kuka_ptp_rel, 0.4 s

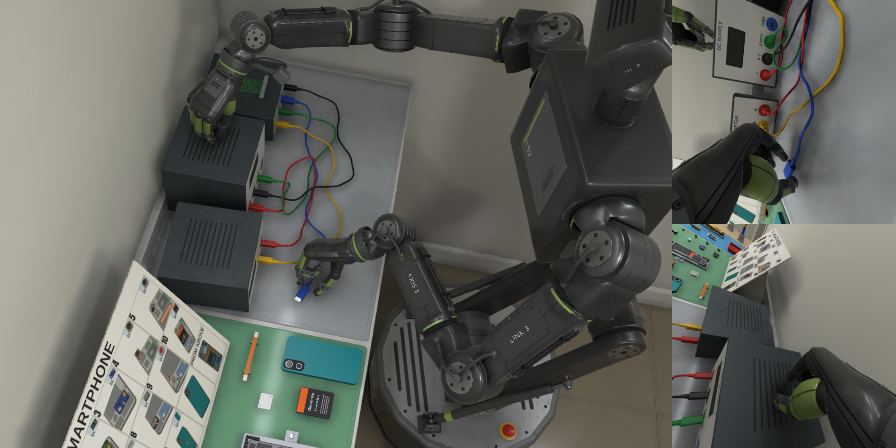R joints 67 30 -51 55 80 -64 -35, 658 -209 166, 5 4 -100, 68 73 6, 0, tips 15 37 125, 16 56 126, 6 43 74, -10 41 66, -21 39 59. L joints 32 18 -68 102 -12 -81 23, 469 51 19, 36 47 -80, -82 58 -2, 13, tips 15 -28 125, 15 -68 125, 6 -43 74, -10 -40 66, -22 -39 59. Torso joints 460. Base. Camera 562 750 1345, -10 -53 -84, -100 5 8

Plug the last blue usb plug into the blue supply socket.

L: PTP_REL {A1 0.04, A2 -0.27, A3 -0.35, A4 -0.49, A5 -0.14, A6 0.81, A7 -0.19}
L: GRIP(12.8)
L: SET_index({index_x -0.2, index_y 1.3, index_z 0.0})
